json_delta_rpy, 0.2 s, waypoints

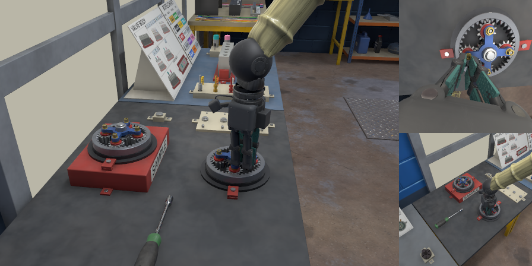R 611 -209 71, 0 0 -100, -17 -99 0, 9. Base. Camera 456 475 509, 32 -82 -47, -93 -36 0

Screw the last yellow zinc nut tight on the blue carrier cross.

{"arm": {"position": {"x": 4.0, "y": 8.5, "z": 0.7}, "rotation": {"roll": 0.0, "pitch": 0.0, "yaw": -30.1}, "grip": 0.00}}
